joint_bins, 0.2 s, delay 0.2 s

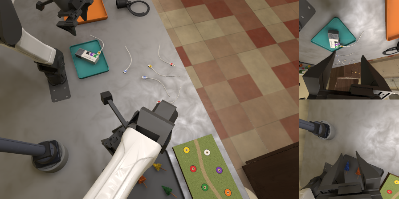R joints 41 3 102 81 65 102, 195 -38 154, -34 26 -90, 85 48 -19, 38. L joints -59 -22 125 76 62 -103, 193 436 110, 41 -23 -88, 68 72 13, 75. Camera 209 -220 733, 20 40 -89, 94 -33 7

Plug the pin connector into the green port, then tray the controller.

128 128 128 128 128 128 129 128 128 128 130 128 129 254
